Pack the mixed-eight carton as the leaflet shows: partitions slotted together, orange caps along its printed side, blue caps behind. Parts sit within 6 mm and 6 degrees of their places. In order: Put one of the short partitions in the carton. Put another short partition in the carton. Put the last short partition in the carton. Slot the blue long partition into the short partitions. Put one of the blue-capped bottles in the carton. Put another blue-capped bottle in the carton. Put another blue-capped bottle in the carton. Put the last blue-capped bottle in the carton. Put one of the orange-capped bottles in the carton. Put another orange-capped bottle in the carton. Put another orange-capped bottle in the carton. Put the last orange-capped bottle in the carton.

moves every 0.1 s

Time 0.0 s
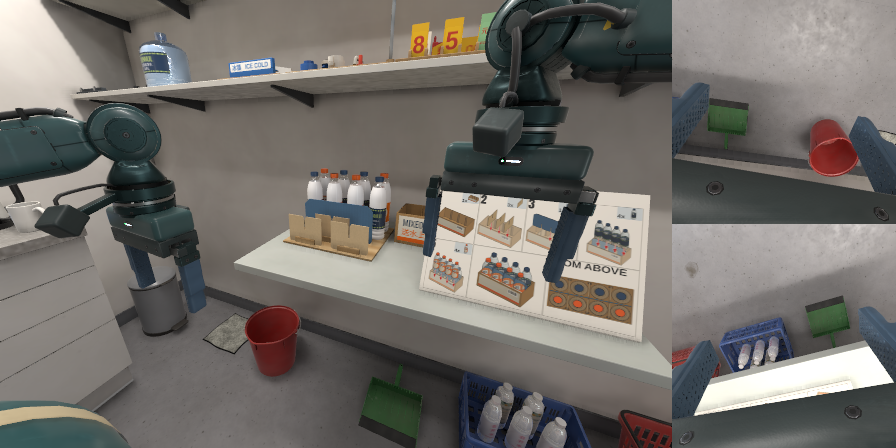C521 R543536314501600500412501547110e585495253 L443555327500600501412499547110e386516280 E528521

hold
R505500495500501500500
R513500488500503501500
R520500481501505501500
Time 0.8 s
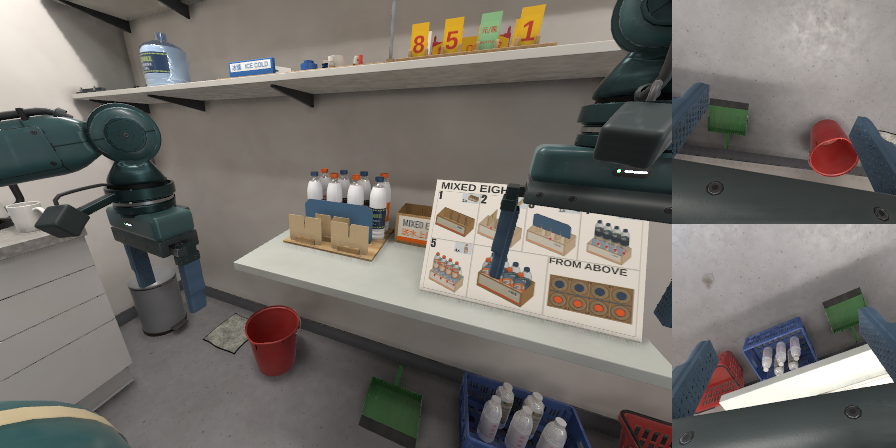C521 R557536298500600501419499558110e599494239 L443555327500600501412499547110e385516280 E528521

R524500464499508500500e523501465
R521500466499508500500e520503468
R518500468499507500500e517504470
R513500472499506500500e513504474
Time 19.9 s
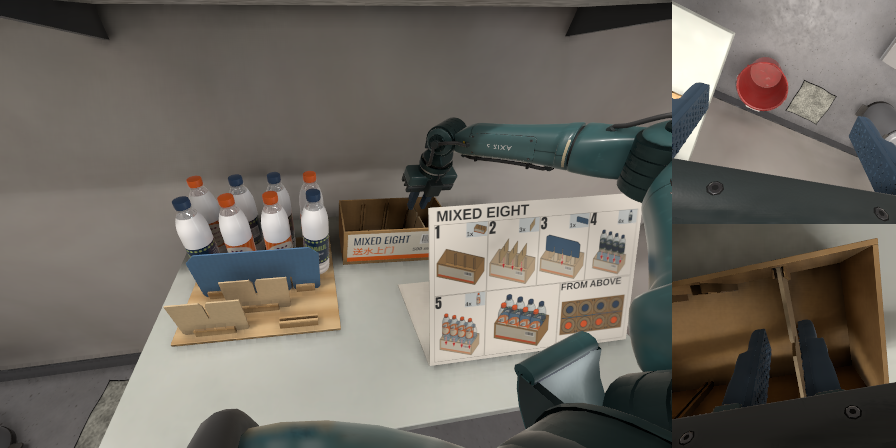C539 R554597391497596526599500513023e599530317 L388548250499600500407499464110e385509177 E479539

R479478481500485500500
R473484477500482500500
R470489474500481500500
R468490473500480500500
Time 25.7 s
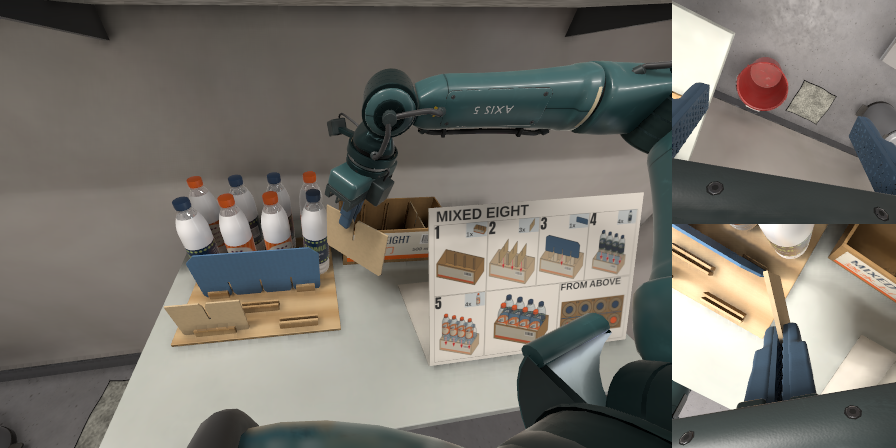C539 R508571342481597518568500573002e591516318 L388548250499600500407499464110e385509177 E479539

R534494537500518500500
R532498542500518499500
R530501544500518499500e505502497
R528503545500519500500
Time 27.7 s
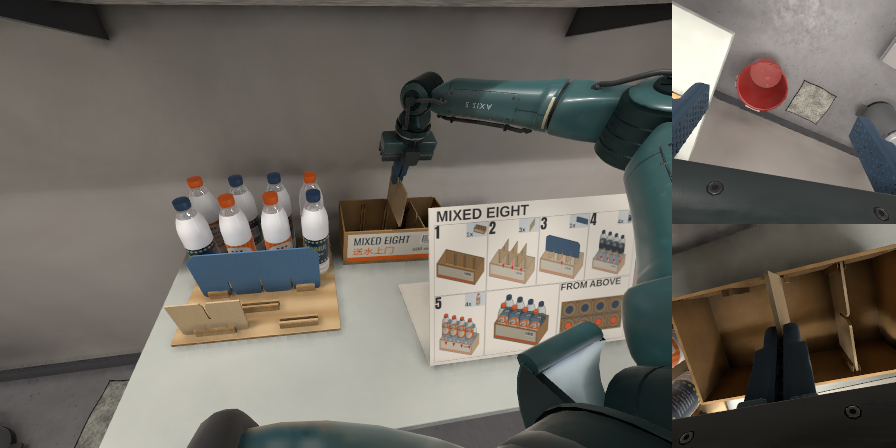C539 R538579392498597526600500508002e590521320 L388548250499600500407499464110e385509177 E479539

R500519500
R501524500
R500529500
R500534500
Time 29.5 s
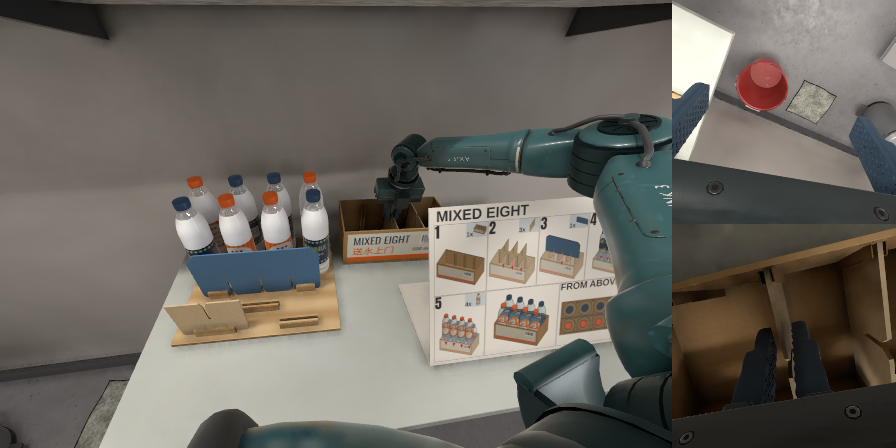C539 R539607392498597526600500508014e588532323 L388548250499600500407499464110e385509177 E479539

R500495500
R501488501
R500479500500499500500
R493473492500495500500e505487495
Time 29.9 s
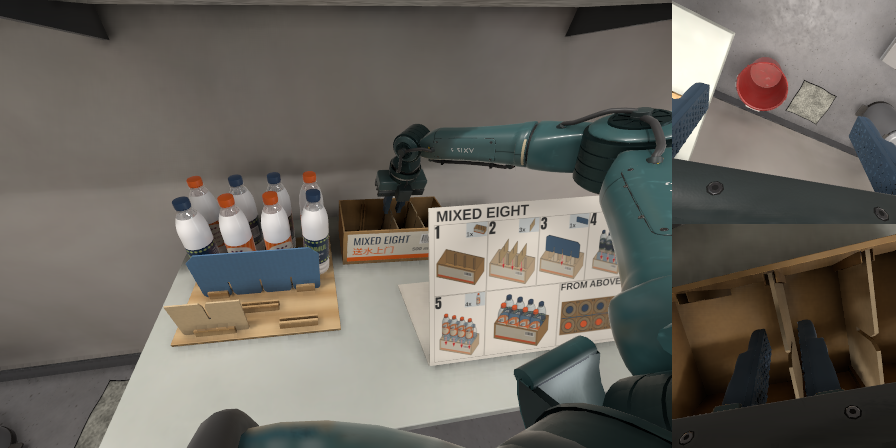C539 R539602392498597526600500508023e589530323 L388548250499600500407499464110e385509177 E479539

R484472482500491500513e506485494
R475477472501486500500e506486494
R469482466501482500500e505490495
R466487464500481500500
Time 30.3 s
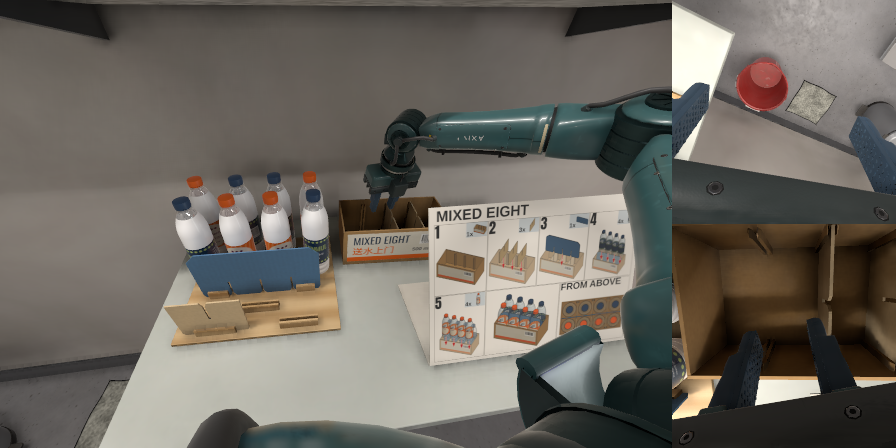C539 R528591379492596526595499531036e591525320 L388548250499600500407499464110e385509177 E479539

R465489463500481500500
R463492462499480500500
R461493461499480500500
R458494462499480500500
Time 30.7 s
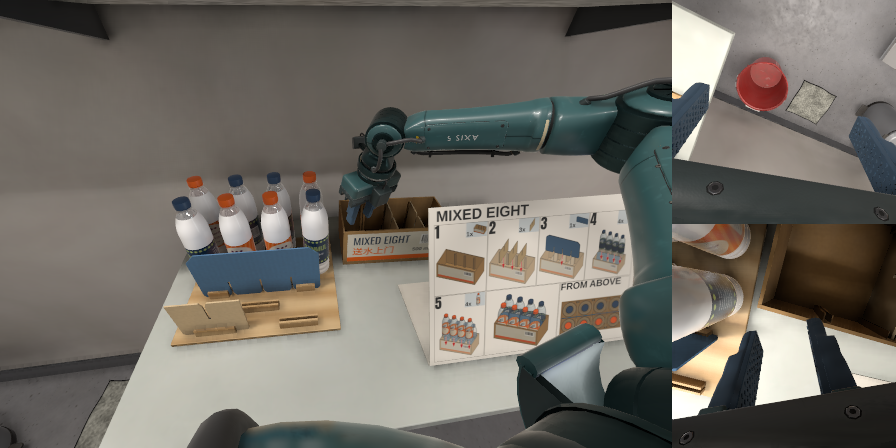C539 R514587365486596523584499554036e589522321 L388548250499600500407499464110e385509177 E479539

R457496463499481500500e479491508
R455497464499481500500e473489509
R454497466499481500500
R453497467499481499500
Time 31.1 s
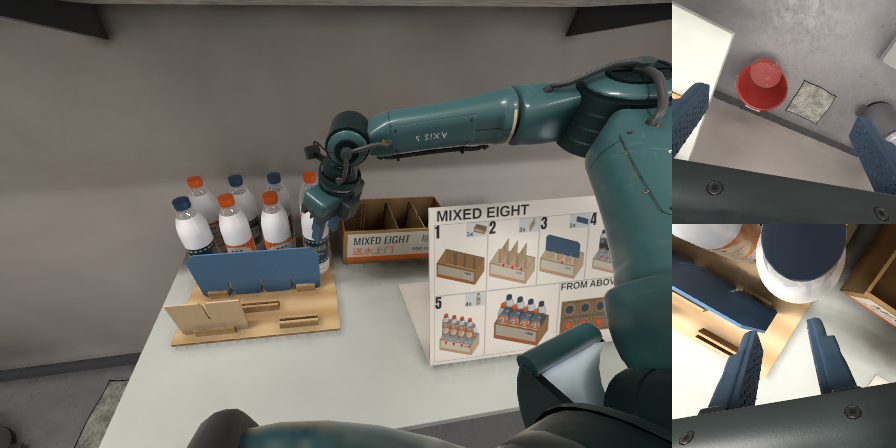C539 R495586350481597517566500575036e579519325 L388548250499600500407499464110e385509177 E479539

R453497469499481499500
R452499470500480500500
R452501472500480501500
R451502473500481500500
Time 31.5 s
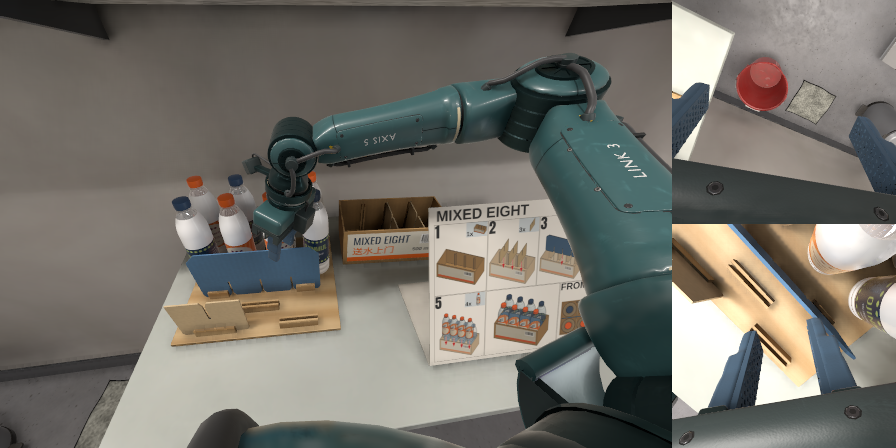C539 R472585335477597510538500592036e562518329 L388548250499600500407499464110e385509177 E479539

R450504474500481500500e452501502
R450505475500481501500
R450507476500480501500
R450508477500480501500
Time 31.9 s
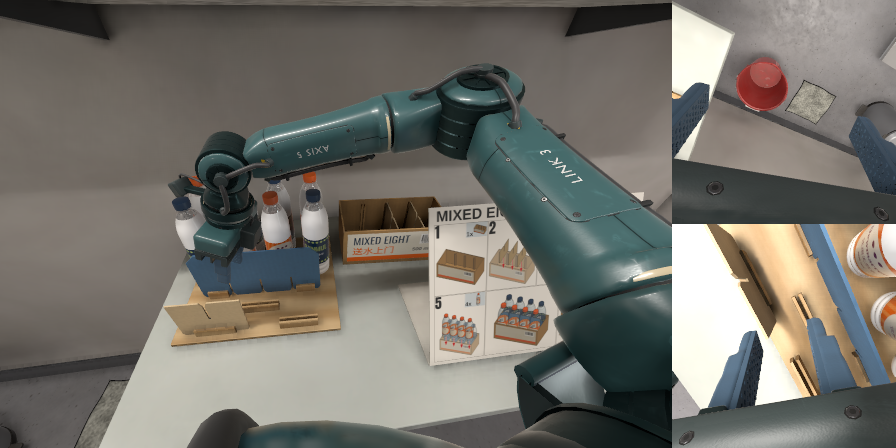C539 R451588324475597503510500599036e541520329 L388548250499600500407499464110e385509177 E479539

R451509478500481501500
R459508481500485501500
R470506486500489501500
R484503493500494501500
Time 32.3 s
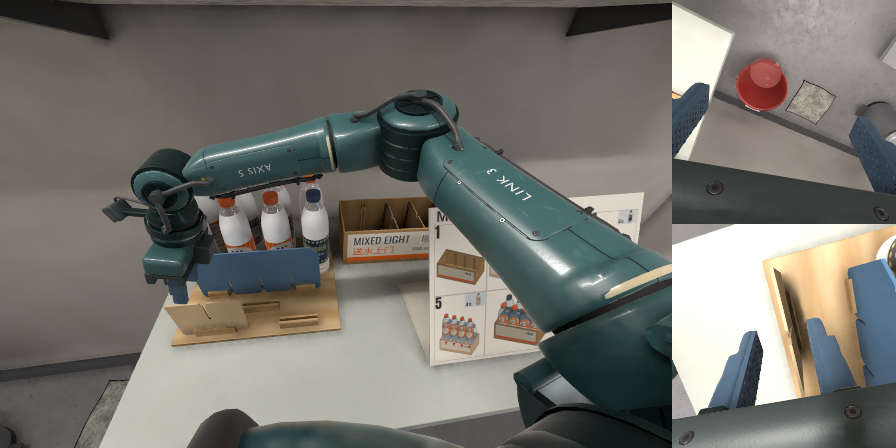C539 R435591317475597497490500599036e525526326 L388548250499600500407499464110e385509177 E479539

hold
R500500501
hold
R500501500500500500490
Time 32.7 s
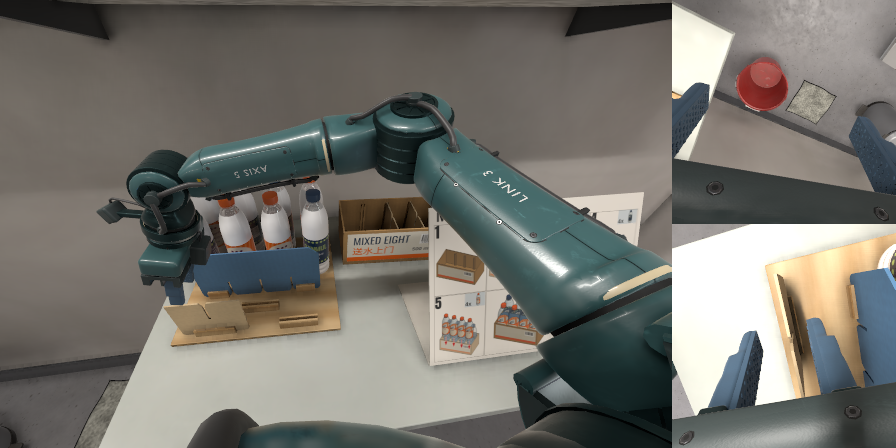C539 R435591317474597497489500599036e524527325 L388548250499600500407499464110e385509177 E479539

R500507500
R499515500
R499525501
R500530500
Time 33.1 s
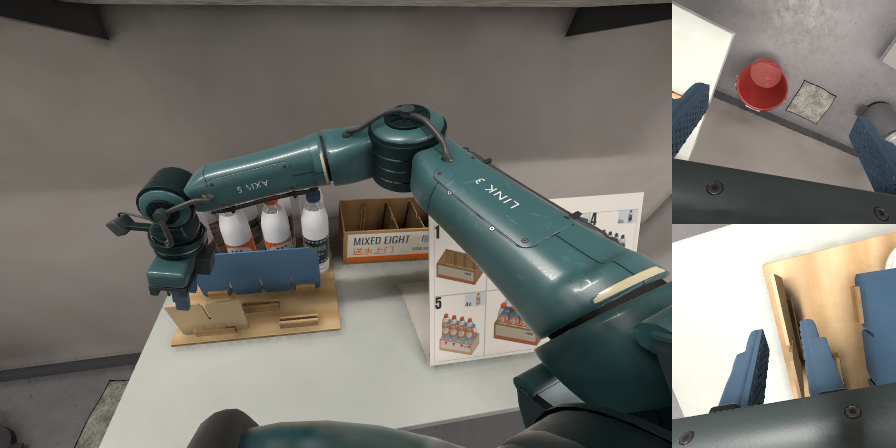C539 R435599317475597497489500599026e523530325 L388548250499600500407499464110e385509177 E479539

R500526500
R500517500500500500474
R500510501
R500505500
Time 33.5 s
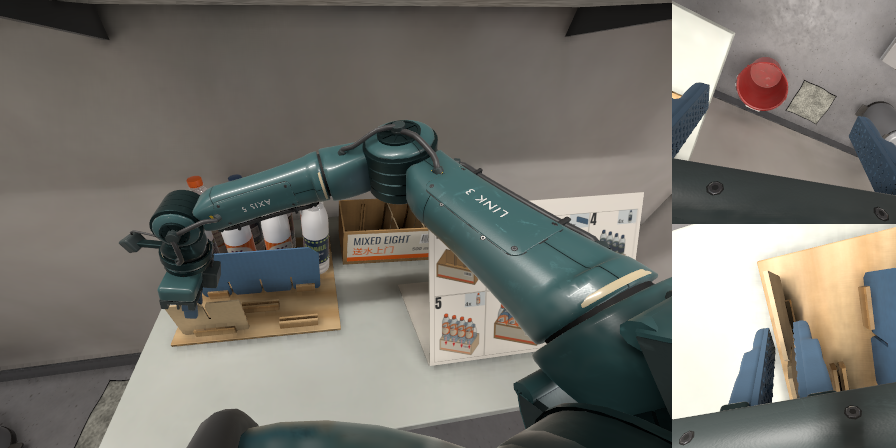C539 R434606317474597497489500599012e522534326 L388548250499600500407499464110e385509177 E479539

R500502500
hold
hold
hold
hold
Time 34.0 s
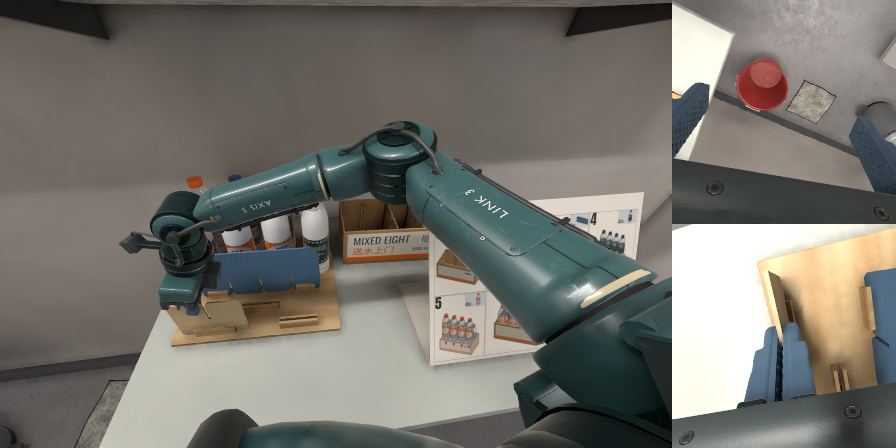C539 R434606317474597497489500599002e522535326 L388548250499600500407499464110e385509177 E479539

R500489500
R500477500
R505468500500503501500
R514467500500506500500e515474502
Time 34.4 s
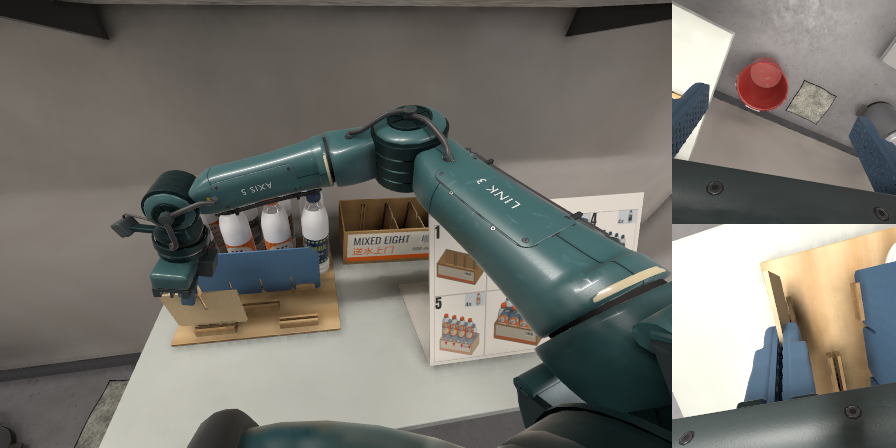C539 R436596317474596498492500600002e524530326 L388548250499600500407499464110e385509177 E479539

R528469501500511500500e526471504
R538474503500516500500e537475506
R544478504500518500500e542478505
R545481505500518500500
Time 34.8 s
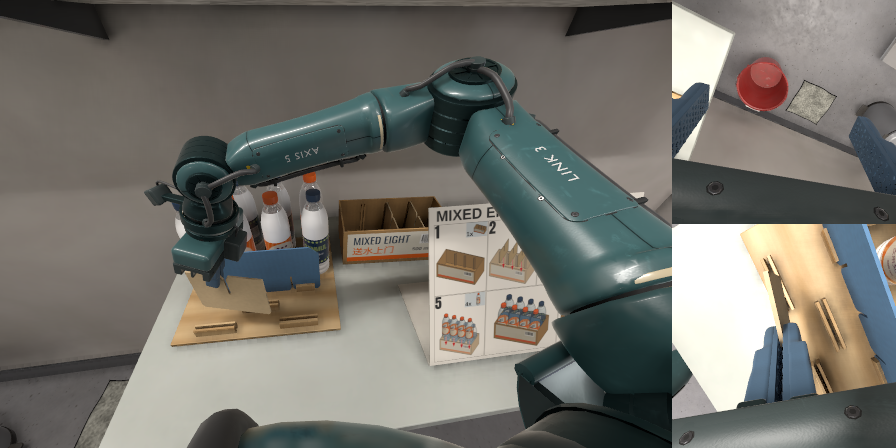C539 R452585318474596504515499599002e538519328 L388547250499600500407499464110e385509177 E479539

R547483506499518500500
R548483508499519499500
R550484510499519499500
R550485512500518499500
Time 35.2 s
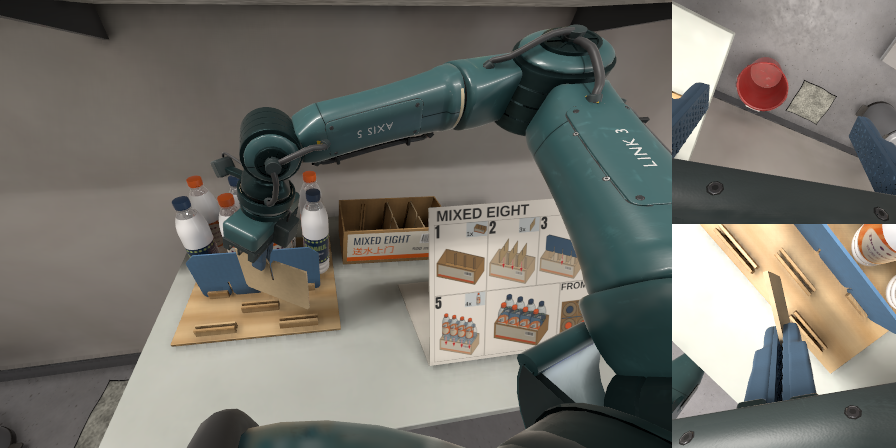C539 R473578322476596511541500591002e558513327 L388547250499600500407499464110e385509177 E479539

R550487516500518499500e547492490
R549488520500518500500e547495488
R547490525499518500500e544500487
R545492530499519499500
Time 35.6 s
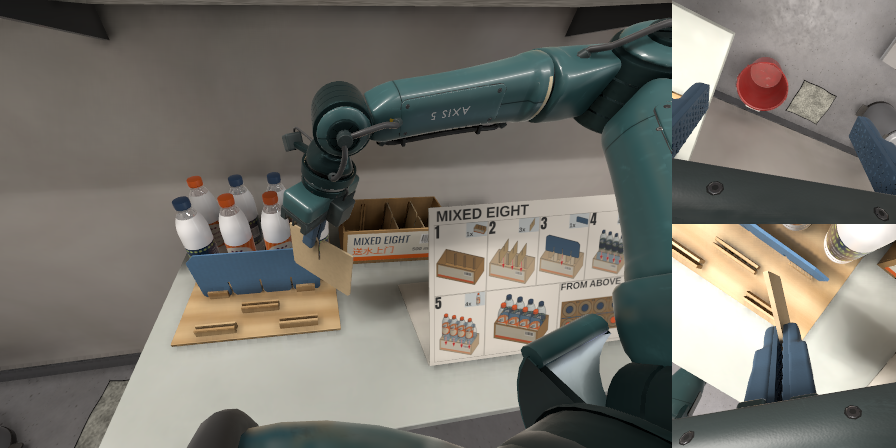C539 R493573331479596516563501577002e577511322 L388547250499600500407499464110e385509177 E479539

R541494534500519499500
R537495538500518499500
R532497542500518500500
R528499544500518500500
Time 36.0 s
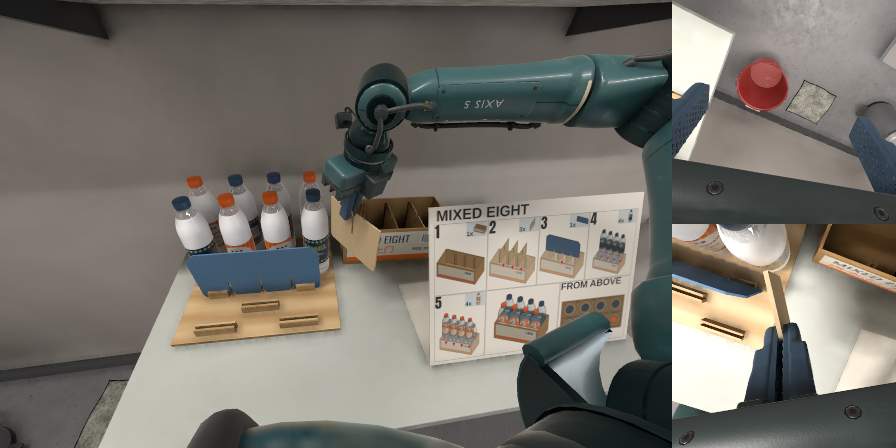C539 R508571348484597521582501558002e589514318 L388547250499600500407499464110e385509177 E479539

R525501547500519500500e504502499
R522503549500519499500
R519504550501518499500
R517505551501518500500
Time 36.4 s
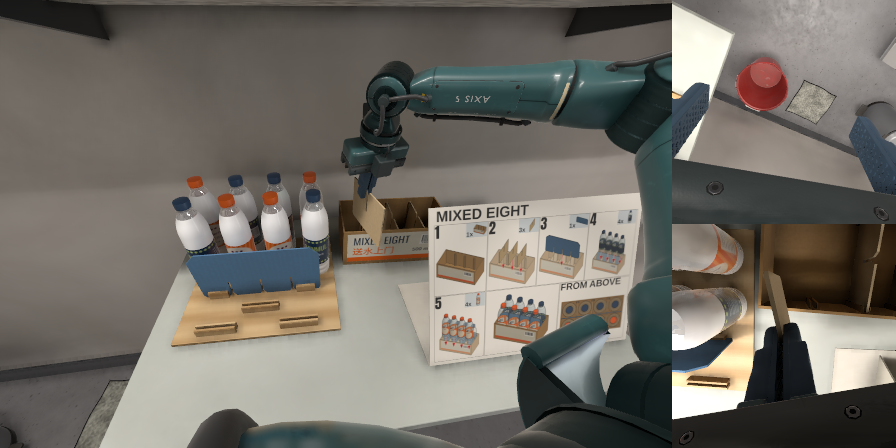C539 R517573369491597524594500534002e589516319 L388548250499600500407499464110e385509177 E479539

R514505551501518500500
R512507550501517500500
R508507542501514500500
R505505530501510500500
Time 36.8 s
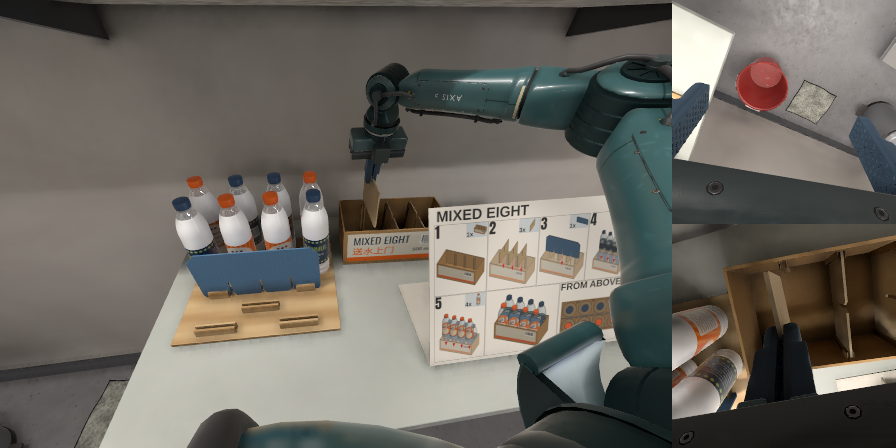C539 R521575388497597526599500511002e581518324 L388548250499600500407499464110e385509176 E479539

R502502516501506500500
hold
hold
hold
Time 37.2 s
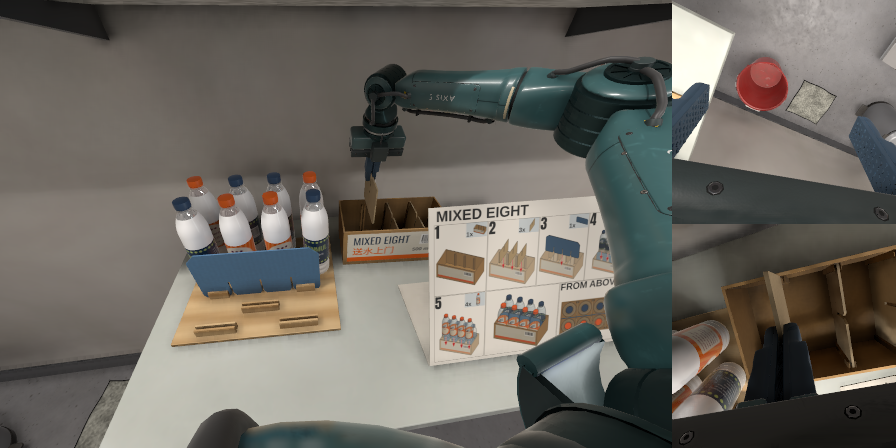C539 R522576390498596526600500508002e579519325 L388548250499600500407499464110e385509177 E479539

R499504500
R499509500
R499513500
R500515500
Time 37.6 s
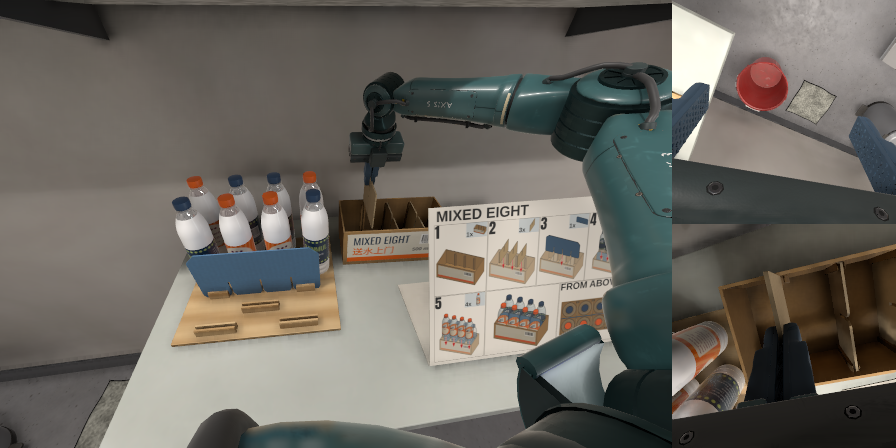C539 R521580390498596526600500508002e579520325 L388548250499600500407499464110e385509177 E479539

R500519500e498504502
R500523500
R500529500
R501534500
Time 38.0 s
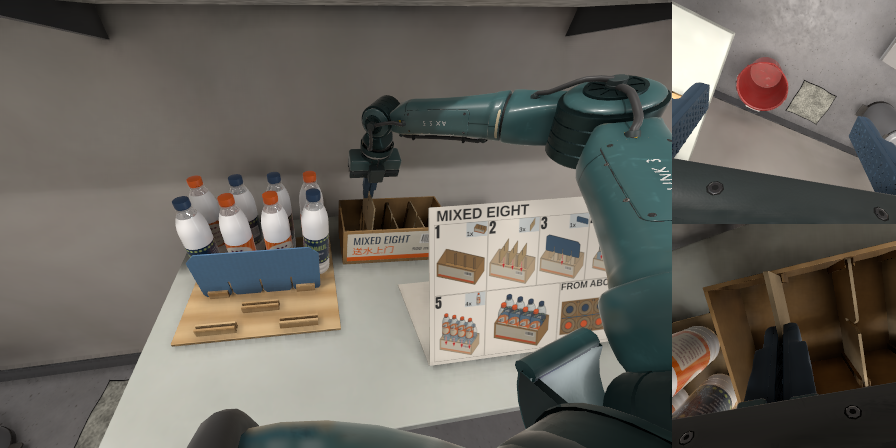C539 R521590390498596526600500508002e578523326 L388547250499600500407499464110e385509177 E479539

R501536500
R500534500
R499529500
R500522500
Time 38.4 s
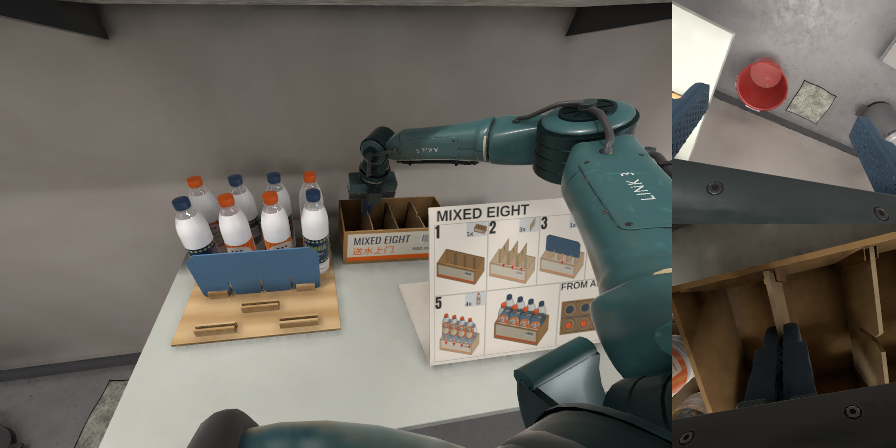C539 R521602390498597526600500508002e577529328 L388547250499600500407499464110e385509177 E479539

R500515501500500500500
R500509500
R500504500
hold
hold
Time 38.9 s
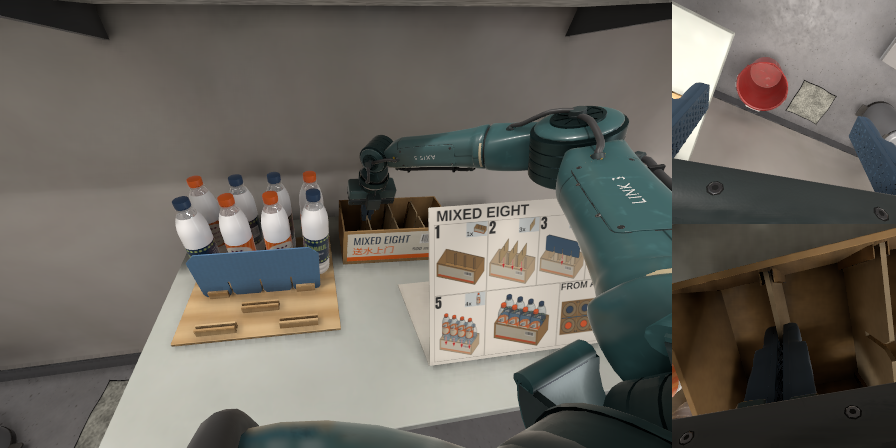C539 R521607391498597526600500508002e577531328 L388547250499600500407499464110e385509177 E479539

R500500500500500500521
R500499500
R500498500
R500495500
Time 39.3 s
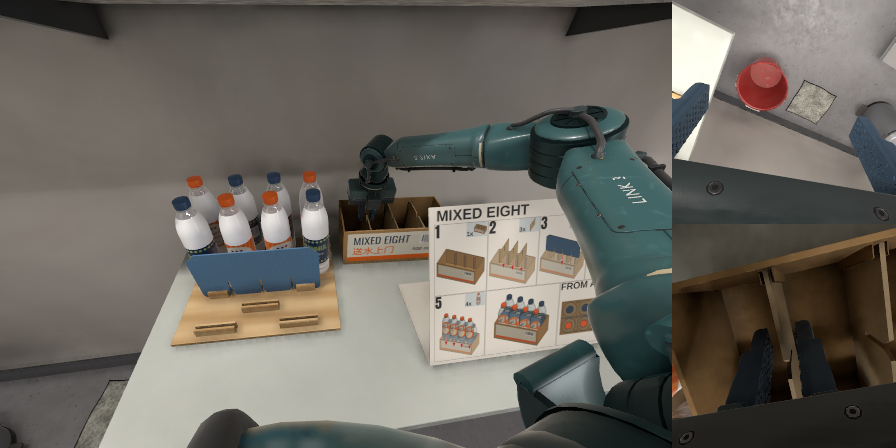C539 R521607390498597526600500508020e577531328 L388547250499600500407499464110e385509177 E479539

R500487501
R500479500500499500500
R497472493499494500500
R494470483498489499523e508483494
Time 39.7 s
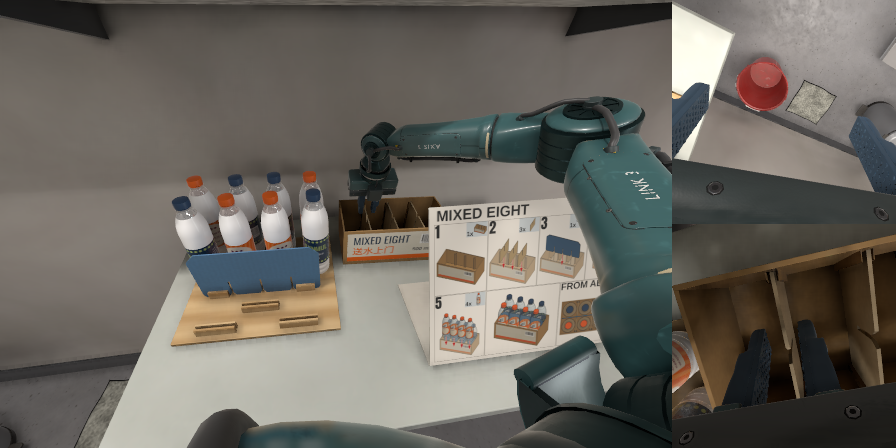C539 R521599389497597525599500511023e578528327 L388547250499600500407499464110e385509177 E479539

R490472476497484499500
R488478471496482499500
R486482469496481499500
R484483468497481499500
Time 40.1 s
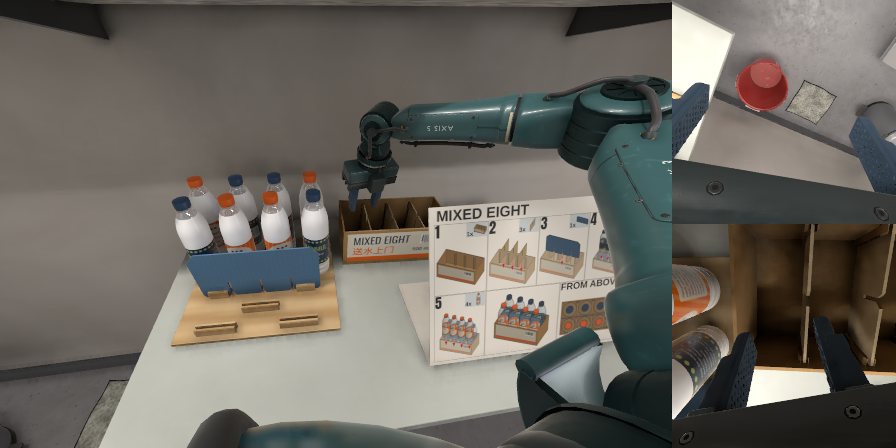C539 R516589378493598520593500536046e582522324 L388548250499600500407499464110e385509177 E479539

R481484466497481499500
R477484464497481499500
R470484462497481498500
R465485462497481498500
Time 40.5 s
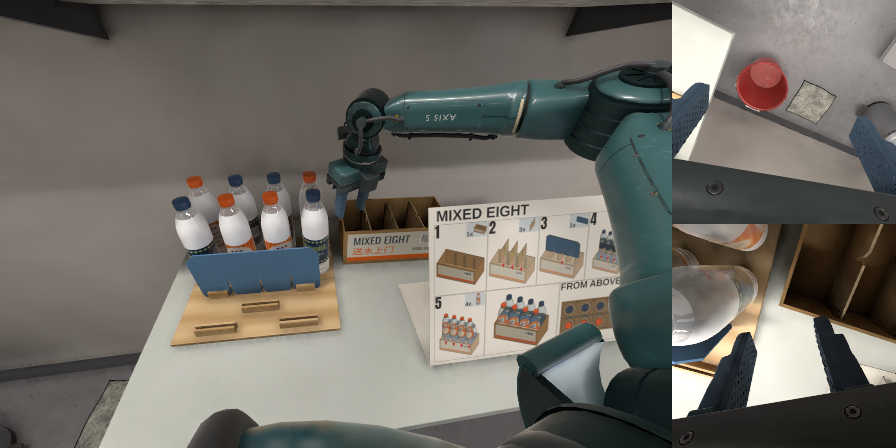C539 R507582363490599513580500560046e581519324 L388548250499600500407499464110e385509177 E479539

R462487465497480498500e476489505
R464490469497481497500e472489505
R467492475498481497500e471492505
R469493481498481497500e471496505
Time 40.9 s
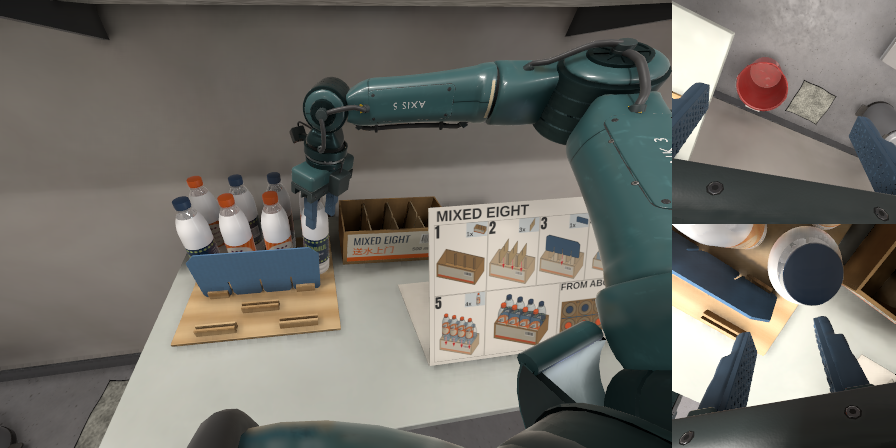C539 R492577349491599507560499580046e570515326 L388548250499600500407499464110e385509177 E479539

R471494486498481497500e471497504
R472495489498481497500
R472496492498481498500
R472496494499481498500
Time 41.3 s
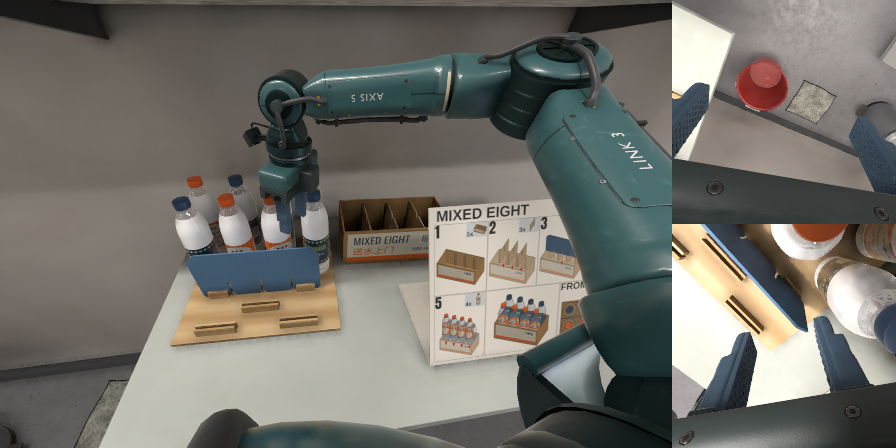C539 R481575345494600503538500593046e557514328 L388548250499600500407499464110e385509177 E479539

R472496495499481497500
R470497495499481497500
R470497496500481498500
R471497497500481498500
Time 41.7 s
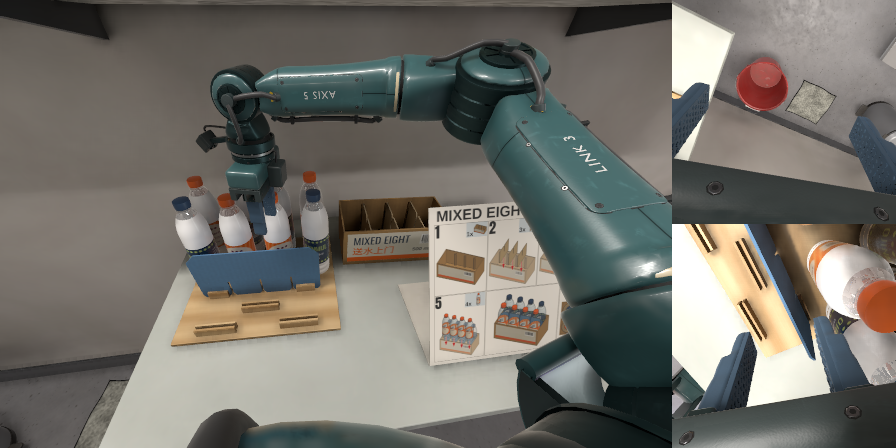C539 R469573342498600500510500599046e543515327 L388548250499600500407499464110e385509177 E479539

R477498499500485498500
R482499499500489499500
R490499500501494500500
hold
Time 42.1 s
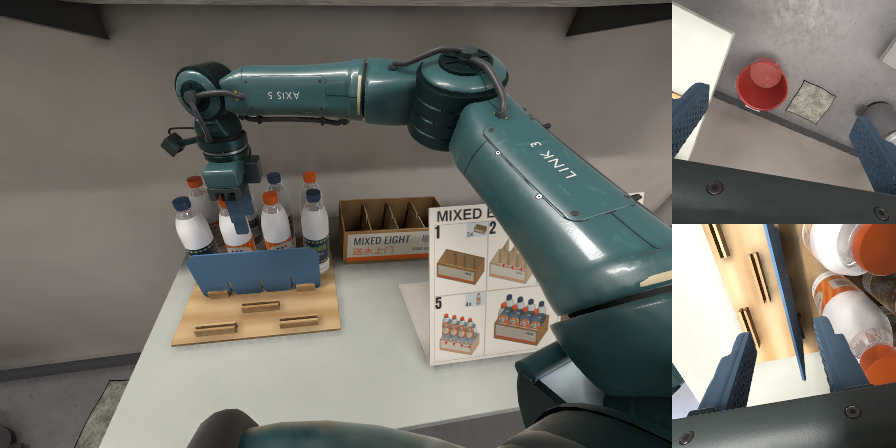C539 R459573342500600500489500599046e534517326 L388548250499600500407499464110e385509177 E479539

hold
R500500500500500500500
hold
R500501499500500500480
R500508499
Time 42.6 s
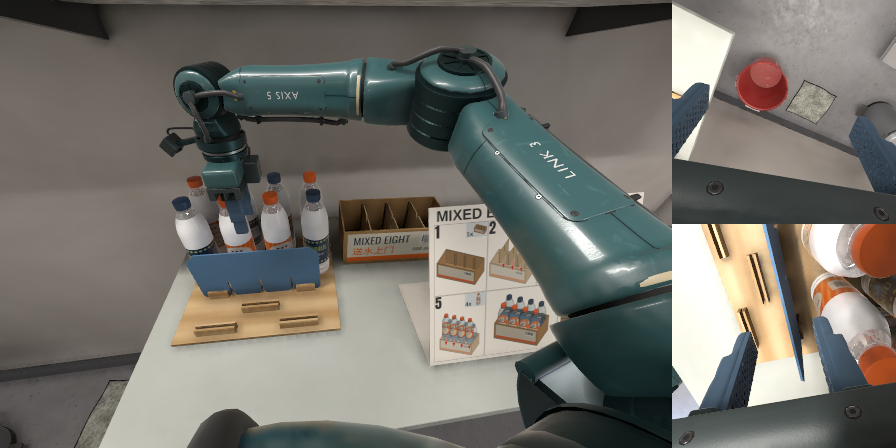C539 R459573341500600500489500599040e533516326 L388548250499600500407499464110e385509177 E479539

R499516500
R498526500
R498533499
R499537499
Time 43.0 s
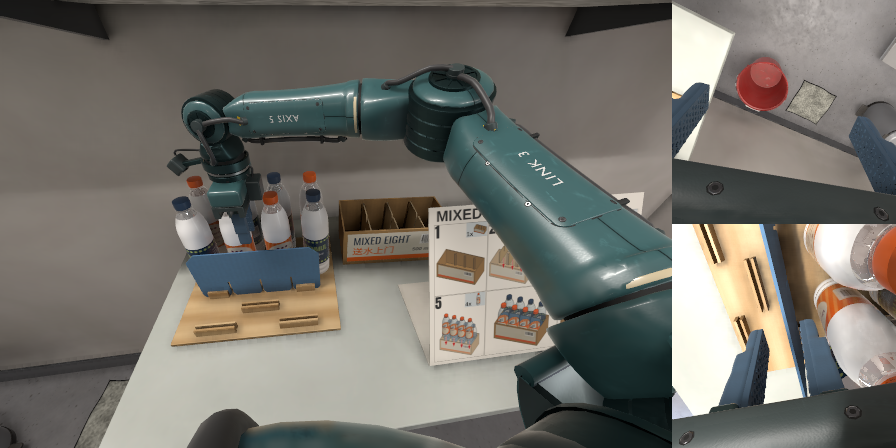C539 R458583341500600500489500599026e533521327 L388548250499600500407499464110e385509177 E479539

R500535500
R500528500
R500519500500500500474
R500510500
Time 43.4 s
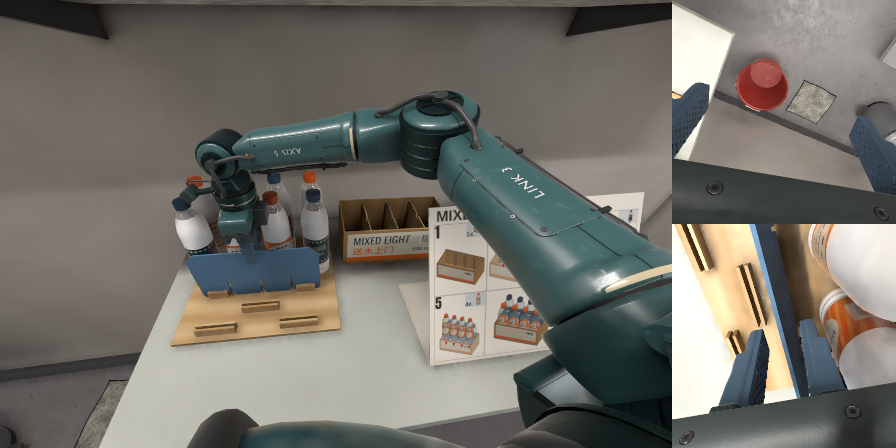C539 R458595341500600500489500599024e532527328 L388548250499600500407499464110e385509177 E479539

R500505500
hold
hold
hold
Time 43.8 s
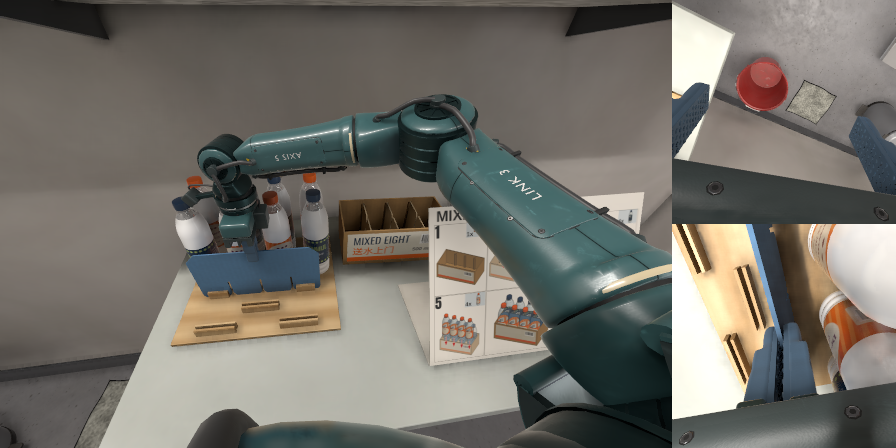C539 R458596341500600500489500599003e532528328 L388548250499600500407499464110e385509177 E479539

hold
hold
hold
R500488499e499490498
R501475499e502484497
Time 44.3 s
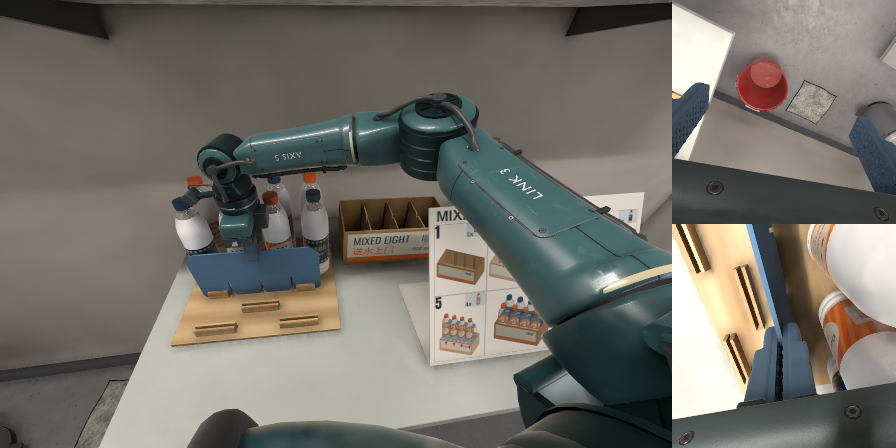C539 R458595341500600501489499599002e532526328 L388548250499600500407499464110e385509176 E479539

R507467500
R516469502
R532473507
R546480509
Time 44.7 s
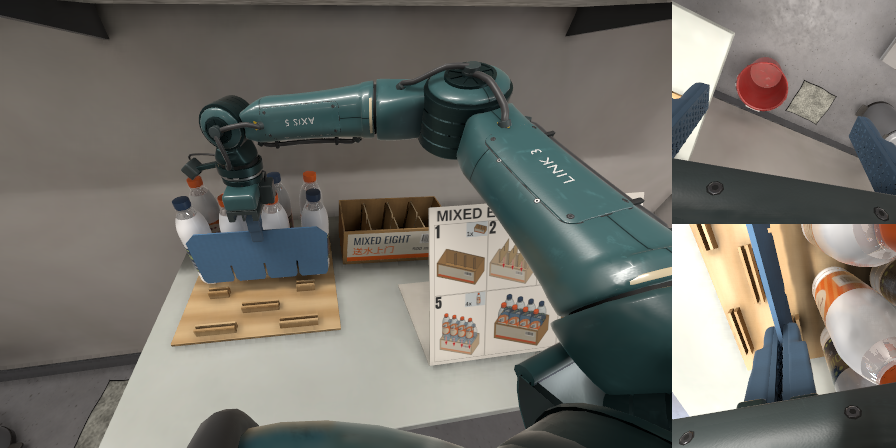C539 R463583342500600500489500599002e540519328 L388547250499600500407499464110e385509177 E479539

R553485510
R554486509499499500500
R554487509
R554488509500498499500
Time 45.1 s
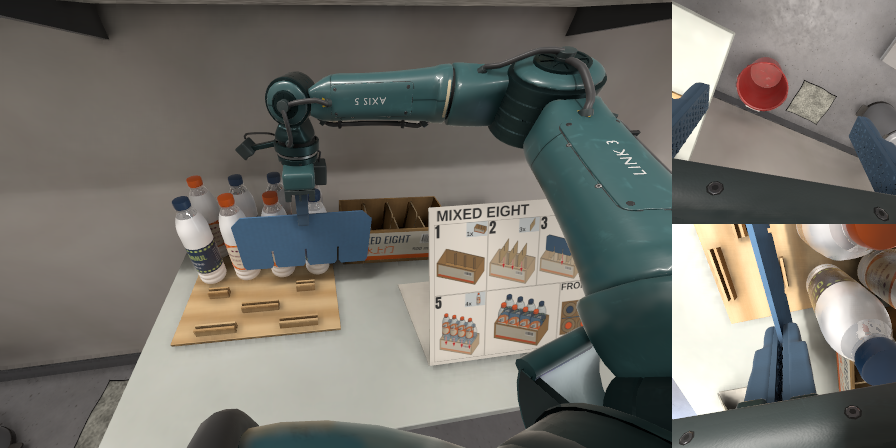C539 R488575347499600500488500599002e562517328 L388547250499600500407499464110e385509177 E479539

R553489509500497499500e546497490
R553488510500497500500
R553488512500497500500
R553489515500496499500
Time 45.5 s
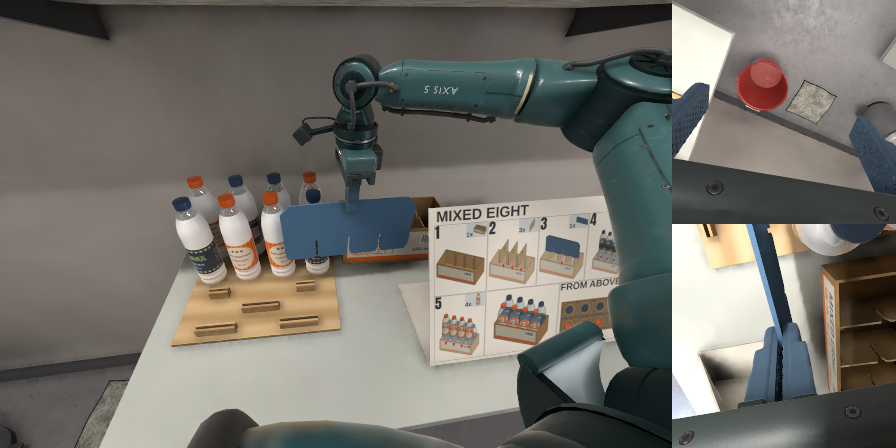C539 R511570351499600500484500599002e582517323 L388548250499600500407499464110e385509177 E479539

R550489520500496499500
R548490526
R541492534e512503494
R534494543500502499500e499499500
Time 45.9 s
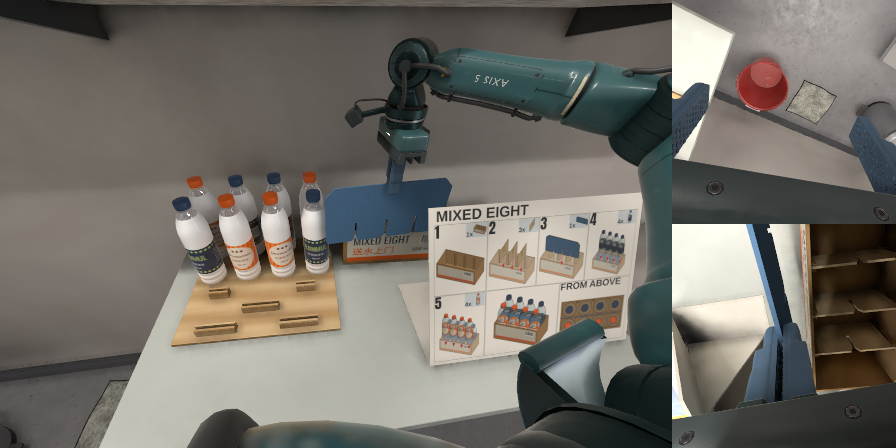C539 R529567360499600500480500598002e592520318 L388548250499600500407499464110e385509177 E479539

R524497549500505499500e486498507
R516499551500507500500
R509502544501507500500
R504502534501506499500
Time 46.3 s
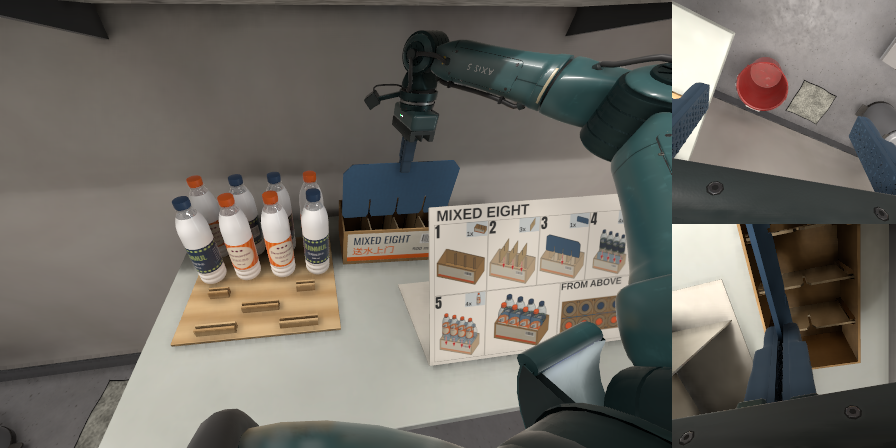C539 R539565382499600499489501599002e585519322 L388547250499600500407499464110e385509177 E479539

R501501518501504499500
R499500506
R499500501
hold
